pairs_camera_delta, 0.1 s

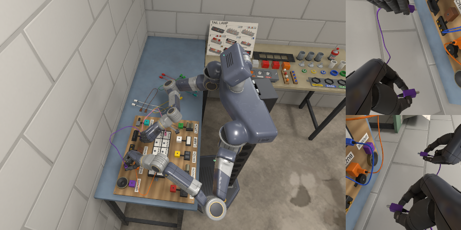R -179 133 1263, -78 21 59, -30 70 -65, 3, tips 16 33 124, 16 58 125, 6 45 63, -10 43 56, -22 42 51. L -232 261 1111, -69 62 37, 36 74 -58, 2, tips 15 -34 124, 16 -57 126, 6 -45 63, -10 -42 56, -22 -42 51. Base. Camera 1289, 0 -61 -79

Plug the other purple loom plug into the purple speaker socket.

R: position x=+1 y=+1 z=-1 rotation rx=+0.1 ry=+0.0 rz=+0.0 grip=-3 thumb thumb_x=+1 thumb_y=+7 thumb_z=-1 index index_x=+1 index_y=-7 index_z=-2 middle middle_x=+0 middle_y=+0 middle_z=+1 ring ring_x=+0 ring_y=+0 ring_z=+0 little little_x=+1 little_y=-1 little_z=+0 | L: position x=+1 y=+1 z=-1 rotation rx=+0.1 ry=-0.1 rz=+0.0 grip=-2 thumb thumb_x=+2 thumb_y=-19 thumb_z=-7 index index_x=+3 index_y=+18 index_z=-7 middle middle_x=+0 middle_y=+0 middle_z=+0 ring ring_x=+0 ring_y=+0 ring_z=+0 little little_x=+0 little_y=+0 little_z=+0 | base forward=+0 left=+0 turn_left=+0.0
